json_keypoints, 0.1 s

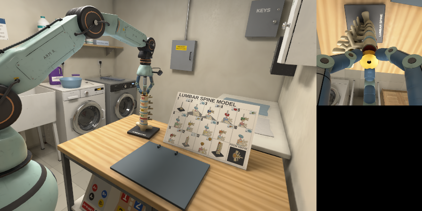R 619 -130 1100, 0 0 -100, -85 53 0, 23, tips 0 -20 146, 18 9 146, -16 10 146. Base. Camera -220 -548 1314, 89 35 -30, 38 -92 6
{"arm": {"points": [619.1, -129.6, 1220.1, 637.2, -141.2, 1100.1, 600.6, -118.2, 1100.2], "thumb": [0.0, -20.1, 146.3], "index": [18.0, 8.7, 145.9], "middle": [-16.0, 10.2, 146.3]}, "base": [0.0, 0.0, 0.000]}

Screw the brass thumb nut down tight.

{"arm": {"points": [619.2, -129.7, 1221.1, 626.7, -141.8, 1101.1, 611.1, -117.6, 1101.1], "thumb": [0.0, -9.7, 141.9], "index": [4.0, 3.7, 139.9], "middle": [-2.4, 1.7, 138.7]}, "base": [0.0, -0.1, 0.000]}
